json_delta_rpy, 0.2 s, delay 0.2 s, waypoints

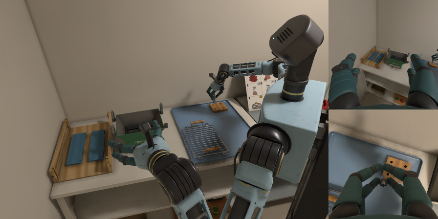R 525 -516 129, 35 -19 -92, -46 -89 1, 0, tips 19 -9 130, 19 7 129, -19 15 131, -19 -15 131. L 368 393 490, 88 -43 -21, -43 -90 6, 112, tips 19 66 131, 19 -66 131, -19 -66 131, -19 66 131. Base. Camera 13 743 897, 49 -68 -54, -83 -55 -6

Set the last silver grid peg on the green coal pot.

{"right": {"position": {"x": 11.4, "y": 71.0, "z": 18.2}, "rotation": {"roll": 0.8, "pitch": 0.6, "yaw": 6.5}, "thumb": {"thumb_x": 0.0, "thumb_y": 0.1, "thumb_z": 0.0}, "index": {"index_x": 0.0, "index_y": -0.2, "index_z": -0.1}, "middle": {"middle_x": 0.0, "middle_y": -7.4, "middle_z": -2.5}, "ring": {"ring_x": 0.0, "ring_y": 7.4, "ring_z": -2.5}}, "left": {"position": {"x": -0.1, "y": 0.5, "z": -0.1}, "rotation": {"roll": 0.0, "pitch": -0.1, "yaw": 0.0}}, "base": {"forward": -0.2, "left": -0.1, "turn_left": 0.0}}
